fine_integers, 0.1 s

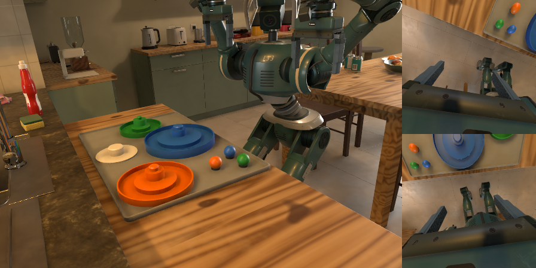R 351 33 334, 0 0 -100, 0 -100 0, 110. L 356 434 290, 0 0 -100, 0 -100 0, 110. Base. Camera 1075 922 454, -53 -76 -38, -80 59 -7
35053,3266,33415,-31416,-3,-8,11000,35641,43385,29050,31405,-8,9,11000,0,0,0

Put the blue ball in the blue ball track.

35085,3265,33405,-31417,-2,-2,11000,35671,43382,29029,31401,-6,-1,11000,578,427,82
